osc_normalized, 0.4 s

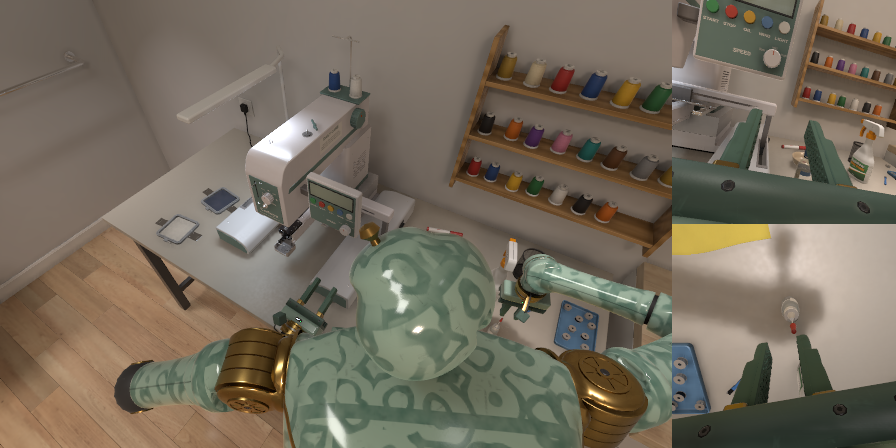R 378 -339 127, 3 0 -100, 24 97 1, 26. L 357 179 232, 83 -48 27, -51 -86 2, 43. Base. Camera -124 102 1014, 67 6 -74, 8 -100 -1

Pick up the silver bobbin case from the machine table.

[0.135, -0.539, 0.005, -0.096, -0.207, -0.207, 0.33, 0.000, 0.000, 0.000, 0.000, 0.000, 0.000, 0.21, 0.000, 0.000, 0.000]
